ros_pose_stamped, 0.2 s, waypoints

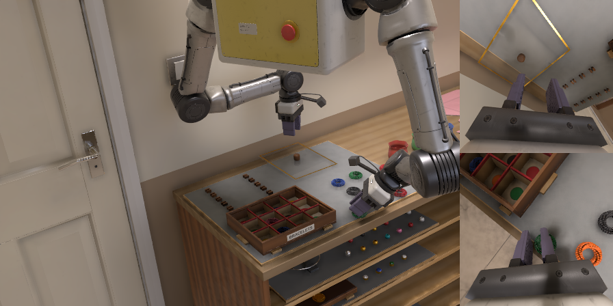R 151 -91 44, -28 62 -73, 91 42 0, 18. L 331 235 150, 0 0 -100, -98 -21 0, 40. Base. Camera -1022 -697 864, 67 60 -43, 63 -77 -11
right_pose: {position: {x: 0.1510, y: -0.0907, z: 0.0443}, orientation: {x: -0.503, y: -0.783, z: -0.197, w: 0.307}}
right_gripper: {position: 0.0177}
left_pose: {position: {x: 0.3308, y: 0.2348, z: 0.1502}, orientation: {x: 0.779, y: -0.627, z: -0.001, w: 0.000}}
left_gripper: {position: 0.0400}
base: {forward: 0.0000, left: 0.0000, turn_left: 0.000}

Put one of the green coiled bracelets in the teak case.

right_pose: {position: {x: 0.1493, y: -0.0919, z: 0.0355}, orientation: {x: -0.505, y: -0.781, z: -0.197, w: 0.309}}
right_gripper: {position: 0.0067}
left_pose: {position: {x: 0.3291, y: 0.2337, z: 0.1495}, orientation: {x: 0.779, y: -0.627, z: -0.003, w: 0.002}}
base: {forward: -0.0004, left: 0.0003, turn_left: 0.000}
